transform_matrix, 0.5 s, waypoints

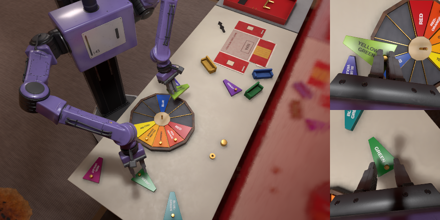R 666 -196 74, 43 -8 -90, -17 -98 0, 38. L 441 161 120, 40 8 -92, 16 -99 -1, 12. Base. Camera 979 -298 1029, -43 33 -84, 60 80 0
right matrix: 0.888 -0.173 0.425 0.666 -0.155 -0.985 -0.077 -0.196 0.432 0.002 -0.902 0.074; gripper: 0.038
left matrix: 0.904 0.164 0.395 0.441 0.145 -0.986 0.077 0.161 0.403 -0.012 -0.915 0.120; gripper: 0.012
base: 0.000 0.000 0.000

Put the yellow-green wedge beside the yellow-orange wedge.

right matrix: 0.888 -0.172 0.426 0.666 -0.154 -0.985 -0.077 -0.196 0.433 0.003 -0.902 0.074
left matrix: 0.867 -0.324 0.379 0.418 -0.297 -0.946 -0.129 -0.016 0.400 -0.001 -0.916 0.108; gripper: 0.000
